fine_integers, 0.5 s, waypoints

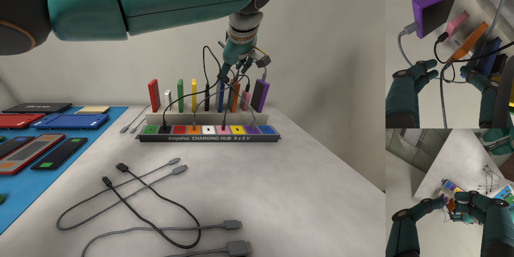R 462 -370 367, 1 26 -97, -64 74 19, 16, tips 0 -17 129, 12 16 130, -12 16 131. L 651 -134 177, 70 -19 -68, -33 77 -55, 43, tips 0 29 145, 12 -32 146, -12 -30 146. Base. Head 0 33. Camera 197 0 260, 84 0 -54, 0 -100 0
46227,-37003,36738,-10264,28421,3691,1592,0,-1704,12908,1152,1583,13026,-1151,1615,13053,65055,-13448,17742,-7048,22860,-5467,4286,0,2910,14532,1151,-3186,14638,-1152,-2986,14635,0,0,0,-11,5758

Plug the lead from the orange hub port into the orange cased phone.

46258,-36987,36677,-10266,28431,3695,1626,0,-1697,12910,1151,1635,13037,-1151,1625,13045,63502,-12979,19084,-7061,22901,-5469,5027,0,3612,14589,1152,-3173,14644,-1152,-3162,14632,-2,5,1,-21,5754
